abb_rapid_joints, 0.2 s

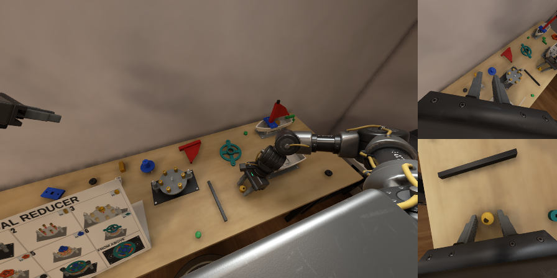R joints 45 60 -77 111 -54 -11 -142, 371 -282 20, 0 43 -91, 100 0 0, 44. L joints 95 52 -69 103 -74 6 -84, 598 252 415, 41 -49 -77, -77 -64 0, 23. Torso joints 817. Base. Camera 124 -28 711, 62 -23 -75, -35 -94 0
T_ROB_R: MoveAbsJ [44.5,59.8,-76.9,111.3,-53.6,-10.5,-142.4], vmax, fine, tool0;
T_ROB_R: g_MoveTo 44.0;
T_ROB_L: MoveAbsJ [94.9,51.8,-68.8,103.4,-73.6,6.4,-84.3], vmax, fine, tool0;
T_ROB_L: g_MoveTo 23.0;
Set_torso [817.4];
Set_base [0.0,0.0,0.0];

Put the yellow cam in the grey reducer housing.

T_ROB_R: MoveAbsJ [44.8,59.5,-77.0,111.3,-54.2,-10.9,-141.8], vmax, fine, tool0;
T_ROB_R: g_MoveTo 4.0;
